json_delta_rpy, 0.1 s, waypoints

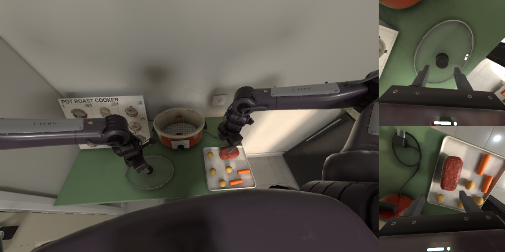R 387 -254 127, 0 0 -100, -97 -25 0, 80. L 366 150 105, 0 0 -100, -93 -36 0, 56. Base. Head -12 54. Camera 128 -16 695, 57 -12 -81, -21 -98 0

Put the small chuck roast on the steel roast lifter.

{"right": {"position": {"x": -21.1, "y": -39.7, "z": -33.0}, "rotation": {"roll": -0.2, "pitch": 0.1, "yaw": -13.7}}, "left": {"position": {"x": -0.1, "y": 0.3, "z": -0.1}, "rotation": {"roll": -0.1, "pitch": 0.0, "yaw": 0.0}}, "base": {"forward": -0.1, "left": -0.2, "turn_left": 0.0}, "head": {"pan": 0.1, "tilt": 0.0}}
